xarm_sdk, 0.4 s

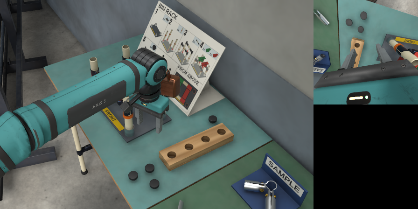R 487 -174 987, 0 0 -100, 20 98 0, 60. Camera -215 -468 1798, 68 26 -69, 35 -94 0
arm.set_servo_cartesian([487.5, -174.2, 987.2, 180.0, 0.2, 168.6])
arm.set_gripper_position(460)

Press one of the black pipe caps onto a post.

arm.set_servo_cartesian([452.9, -186.0, 915.8, 179.8, -0.3, 169.5])
arm.set_gripper_position(456)
